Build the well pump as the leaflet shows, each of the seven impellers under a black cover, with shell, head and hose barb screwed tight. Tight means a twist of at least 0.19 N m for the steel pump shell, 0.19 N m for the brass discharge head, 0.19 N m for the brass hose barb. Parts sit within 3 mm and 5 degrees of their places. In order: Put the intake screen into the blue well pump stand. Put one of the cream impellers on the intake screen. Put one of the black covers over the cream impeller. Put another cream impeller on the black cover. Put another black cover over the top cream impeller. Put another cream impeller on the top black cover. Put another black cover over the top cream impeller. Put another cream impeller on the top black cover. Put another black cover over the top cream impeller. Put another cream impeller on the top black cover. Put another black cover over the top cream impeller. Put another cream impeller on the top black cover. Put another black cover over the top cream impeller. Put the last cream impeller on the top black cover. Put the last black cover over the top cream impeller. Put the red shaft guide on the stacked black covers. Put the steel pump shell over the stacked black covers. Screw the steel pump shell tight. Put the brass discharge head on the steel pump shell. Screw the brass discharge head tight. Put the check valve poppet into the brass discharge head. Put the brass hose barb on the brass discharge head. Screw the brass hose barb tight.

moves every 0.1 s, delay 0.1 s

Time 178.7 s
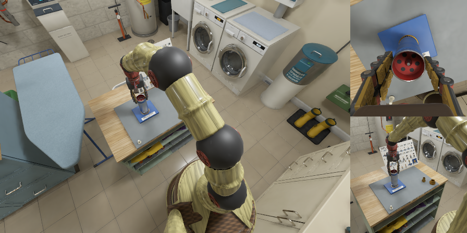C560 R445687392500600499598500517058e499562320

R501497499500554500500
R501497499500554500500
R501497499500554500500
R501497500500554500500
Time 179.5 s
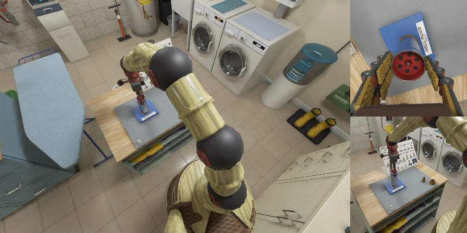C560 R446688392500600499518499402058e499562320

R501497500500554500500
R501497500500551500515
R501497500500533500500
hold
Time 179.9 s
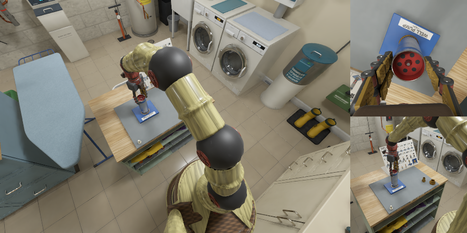C560 R446688392500600500444500417058e499562320

hold
hold
hold
hold
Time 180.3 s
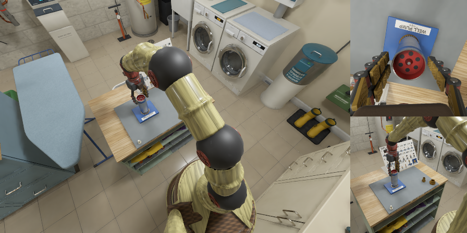C560 R445687393500600500436500423073e499562320

hold
hold
hold
R501498498
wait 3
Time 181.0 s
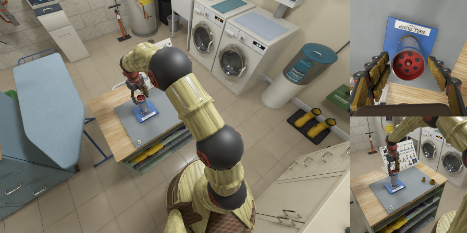C560 R445687392500600500436500423073e499562320

R502498499500493500500
R502499499500482500500
R501499499500466500500
R501499499500453500500
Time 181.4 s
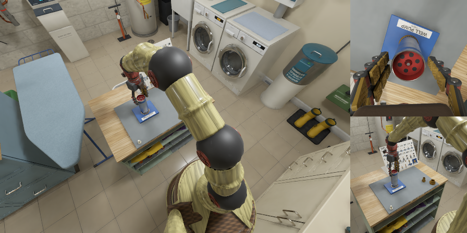C560 R446688392500600499450500413073e499562320

R501498499500446500500
R502498499500445500500
R502498499500445500500
R501498499500445500500
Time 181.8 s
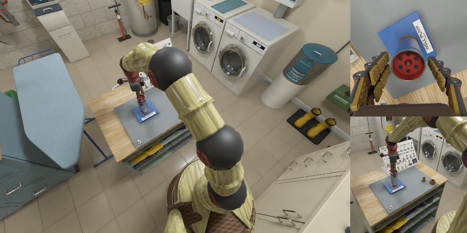C560 R446688392500600499525499403073e499562320

R501498499500445500500
R501498499500445500500
R502498499500444500500
R502498499500444500500
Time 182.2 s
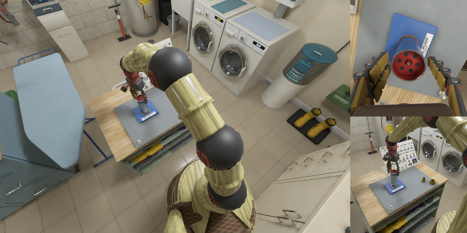C560 R445688392500600499587499450073e499562320

R501498499500445500500
R501498499500445500500
R501498500500445500500
R501498500500445500500
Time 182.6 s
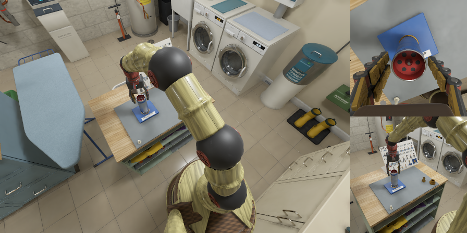C560 R445688392500600499596500528073e499562320

R501498499500445500500
R501498499500445500500
R502498499500444500500
R502498499500444500500
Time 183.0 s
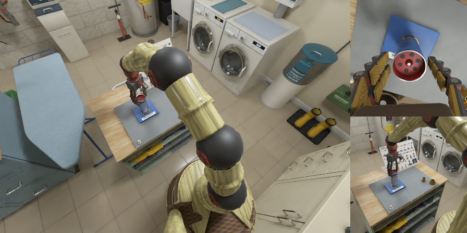C560 R445688392500600499547501588073e498562320

R501498499500445500500
R501498499500445501500
R501498499500445501500
R502498499501445500500
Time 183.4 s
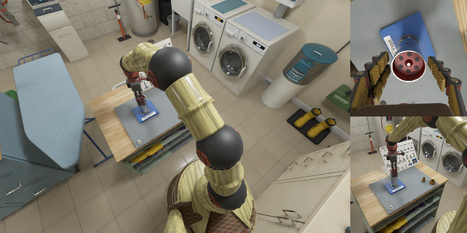C560 R445688392500600499468501595073e499562320

R501498499501445500500
R501498499500445500500
R501498499500444500500
R501498499500444500500
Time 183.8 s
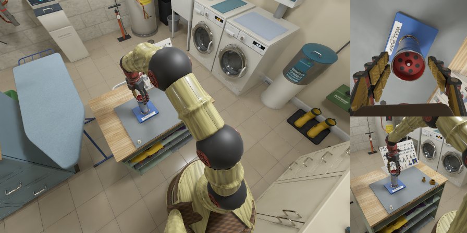C560 R445687392500600499415501552073e498562320

R501498499500445500500
R501498499500449500500
R502498499500467501500
R502498499500487501500
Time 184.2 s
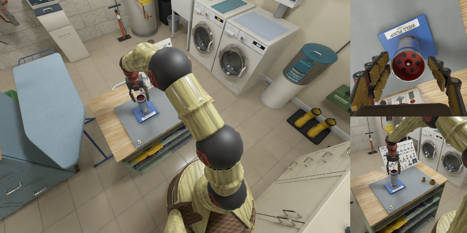C560 R445688392501600499405500470073e498562320

hold
R501498499500501500476
hold
hold
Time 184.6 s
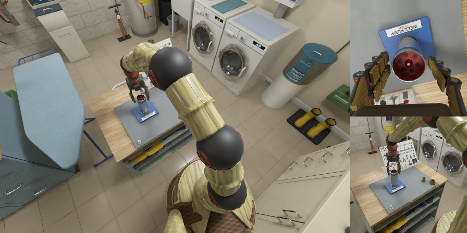C560 R445687392500600499406500466073e499562320

hold
hold
hold
hold
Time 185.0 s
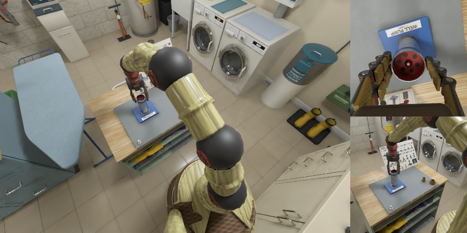C560 R445688392500600499406500466063e499562320

hold
hold
hold
hold
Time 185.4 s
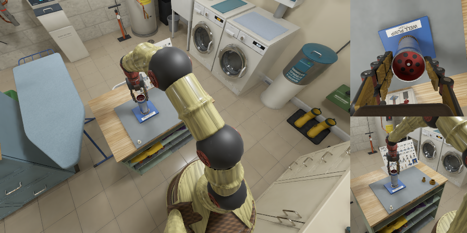C560 R445687392500600499406500466058e499562320

hold
R501499499500507500500
R501499499500518500500
R501499499500534500500
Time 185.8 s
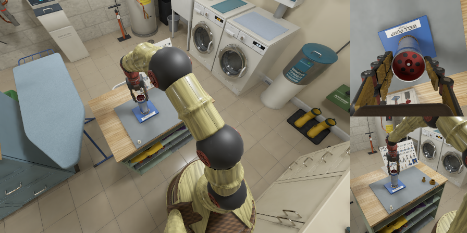C560 R445687392500600499404500473058e498562320

R501499499500548500500
R501499499500555500500
R501499499500557500500
R501499499500557500500
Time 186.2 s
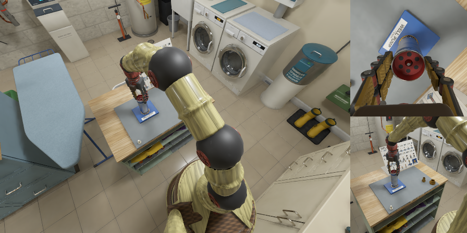C560 R445688392500600499408500540058e498562320

R501499499500557500500
R501499499500557500500
R501499499500557500500
R501499499500557500500
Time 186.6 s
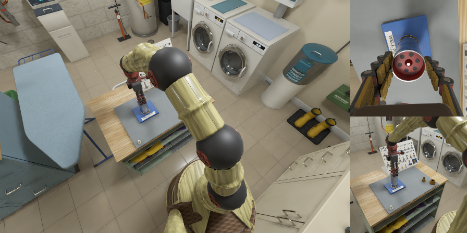C560 R445688392500600499468501595058e498562320

R501499499500557500500
R501499499500557500500
R501499498500557501500
R501499498500557501500
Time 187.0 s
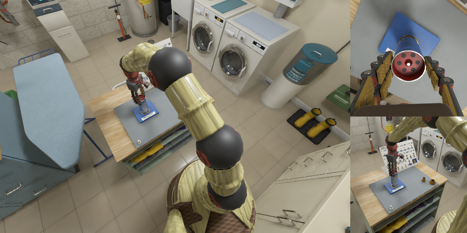C560 R445688392501600499547500588058e498563320

R501499498500557500500
R501499498500557500500
R501499498500557500500
R501499498500557500500
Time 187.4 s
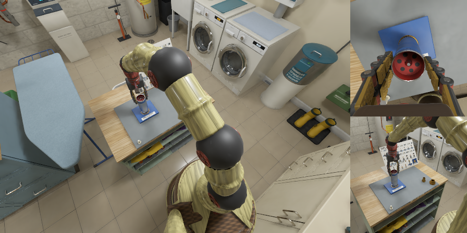C560 R445688392500600499597500525058e498563320

R501499498500557500500
R501499499500557500500
R501499499500555500500
R501499499500548500500
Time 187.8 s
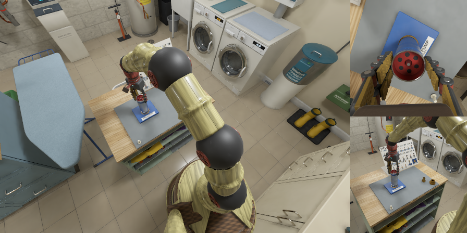C560 R445688392500600499584499446058e498563320

R501498499500539500500
R501498499500534500500
R501498499500534500500
R501498499500534500500
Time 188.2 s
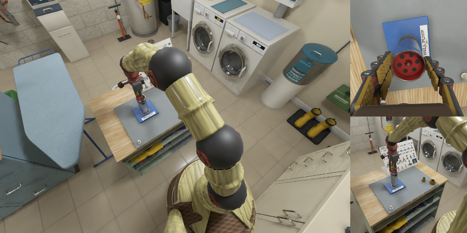C560 R445688392500600499541499409058e498563320

R501498499500534500500
R501498499500534500500
R501498499500532500500
R501498499500521500500
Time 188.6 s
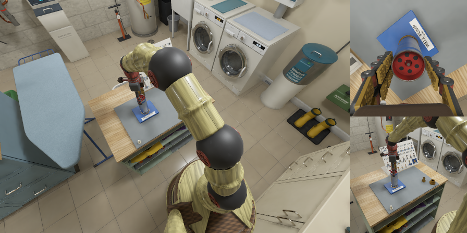C560 R445688392500600499495499400058e498563320

hold
R503498498500504500500
hold
hold
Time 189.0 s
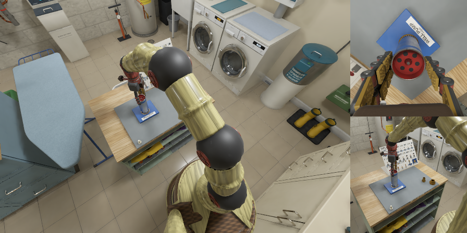C560 R445688392500600499485499401058e499562320

R503498498500503500515
hold
hold
hold
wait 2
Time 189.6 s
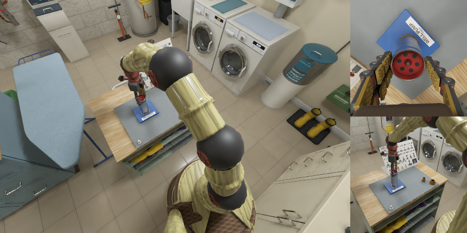C560 R446688392500600499483499401063e499562320

hold
R501499500
hold
hold
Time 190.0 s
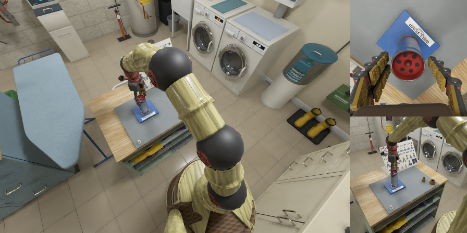C560 R445688392500600499482499402073e499562320

hold
R501493499
R501487499
R501477499500500500500
R502469499
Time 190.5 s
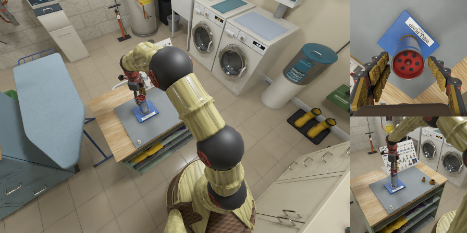C560 R445686392500600499482499402073e499561319

R502461499
R505461500500498500481
R523475502500486500500
R544492504500473499500
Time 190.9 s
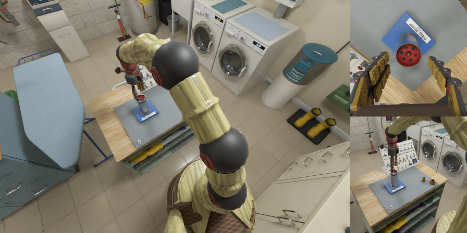C560 R446672392500600500483500401073e502556316

R557503506500466499500
R559508506500465499500
R558511505500464499500
R557513505500464499500
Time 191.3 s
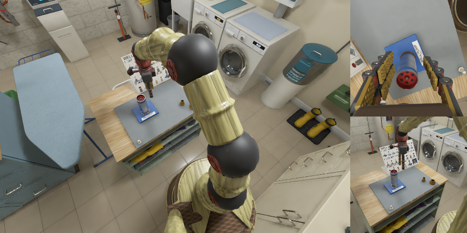C560 R466672394500600500526500404054e512551314

R556514505500465499500
R556516506500465499500
R556517506501465499500
R556518505501464499500
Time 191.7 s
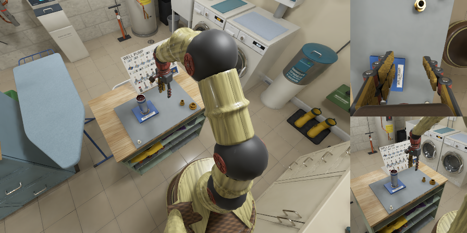C560 R489679397500600500570500429054e521550316

R556519505500464499500
R555522505500465499500
R553525505500465499500
R551528505501464499500
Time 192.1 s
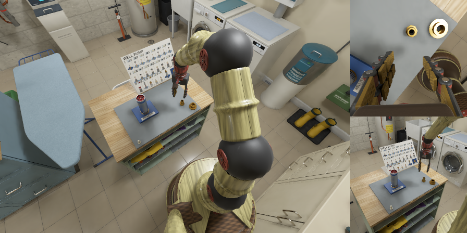C560 R509686399500600500594500467054e530552319

R548532505501464499500
R543535504501465499500
R531535502500465499500
R518531501500467499500
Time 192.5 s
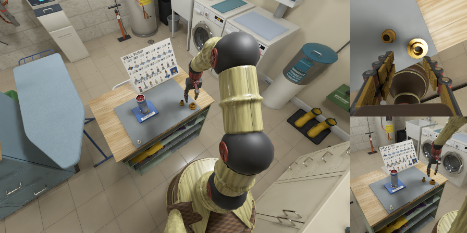C560 R531701401499600500597501523054e538558326

R507519500501479499500
R501508499501492499500
hold
R500499499
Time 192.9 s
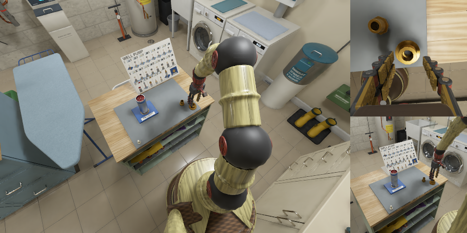C560 R535710401500600500585500553054e540563330

hold
hold
hold
hold
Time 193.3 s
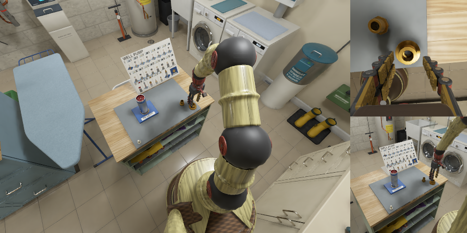C560 R535711401500600500585500552054e539563331

R499498499
hold
hold
hold
R500503500
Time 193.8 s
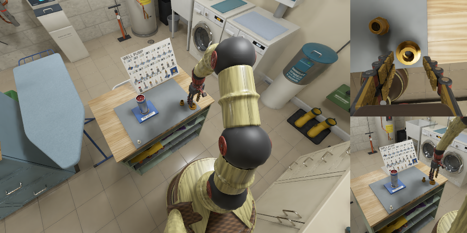C560 R535711401500600500585500552054e539563331

R499507501
R499513500
R499516500
R500517499
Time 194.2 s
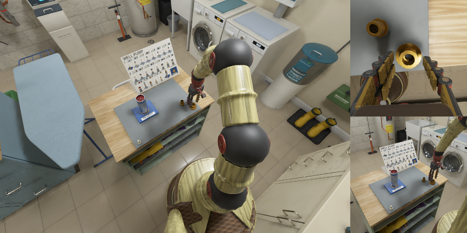C560 R535715402500600500585500552054e539565333

R500514500
R501509499
R501506498
hold
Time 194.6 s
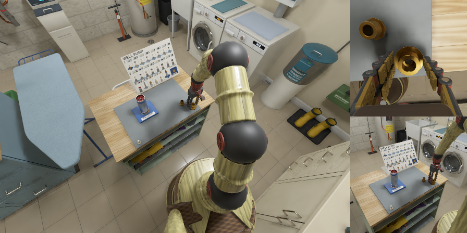C560 R534721402500600500585500552054e539569336

hold
R500498499500500500476
hold
hold
hold
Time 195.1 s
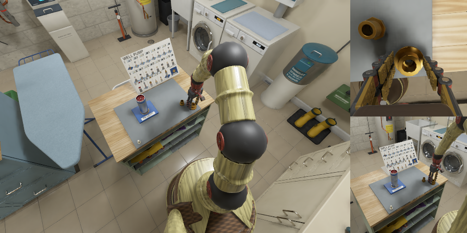C560 R534721402500600500585500552054e539570336

hold
hold
R501499499
hold
